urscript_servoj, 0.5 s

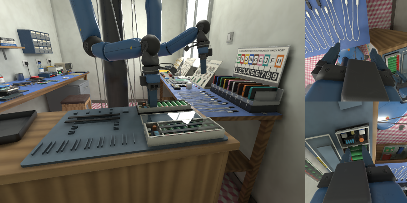R joints -28 9 88 2 -95 136, 449 -15 904, 1 5 -100, -95 32 0, 36. L joints 26 -6 123 0 -109 15, 379 360 1008, 13 6 -99, 65 -76 4, 94. Torso joints 816. Base. Camera 926 -296 1102, -81 48 -33, 51 86 1
servoj([-0.4812, 0.1542, 1.5315, 0.0332, -1.6516, 2.3816]) # right
rq_move(158) # right
servoj([0.4525, -0.1001, 2.1492, 0.0055, -1.9020, 0.2607]) # left
rq_move(0) # left
set_torso([0.816])
set_base([0.000, 0.000, 0.0000])

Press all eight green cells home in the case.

servoj([-0.4954, 0.1653, 1.5311, 0.0225, -1.6699, 2.3953]) # right
servoj([0.4543, -0.1016, 2.1525, 0.0063, -1.9032, 0.2593]) # left
set_base([0.000, 0.000, 0.0001])
